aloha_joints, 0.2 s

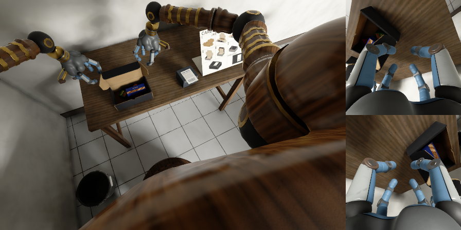R joints 46 76 -95 84 84 -68 -49, 797 -216 997, 13 27 -95, 4 96 28, 62, tips 0 -41 179, 41 0 179, 0 40 179, -40 0 179. L joints 32 87 -108 77 100 -56 -54, 820 116 998, 10 -28 -95, 10 96 -27, 62, tips 0 41 179, 41 0 179, 0 -40 179, -41 0 179. Torso joints 460. Base. Camera 93 -29 1682, 36 -20 -91, -47 -88 0
[0.561, 1.513, -1.881, 1.339, 1.741, -0.983, -0.946, 0.31, 0.000, 0.041, 0.179, 0.041, 0.000, 0.179, 0.000, -0.040, 0.179, -0.041, 0.000, 0.179, 0.799, 1.327, -1.659, 1.472, 1.461, -1.180, -0.850, 0.31, 0.000, -0.041, 0.179, 0.041, 0.000, 0.179, 0.000, 0.040, 0.179, -0.040, 0.000, 0.179, 0.460, 0.000, 0.000, 0.000]

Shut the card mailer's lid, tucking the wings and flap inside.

[0.566, 1.536, -1.913, 1.439, 1.670, -0.899, -0.836, 0.31, 0.000, 0.041, 0.179, 0.041, 0.000, 0.179, 0.000, -0.040, 0.179, -0.040, 0.000, 0.179, 0.805, 1.327, -1.684, 1.563, 1.380, -1.136, -0.753, 0.31, 0.000, -0.041, 0.179, 0.040, 0.000, 0.179, 0.000, 0.040, 0.179, -0.041, 0.000, 0.179, 0.460, 0.000, 0.000, 0.000]
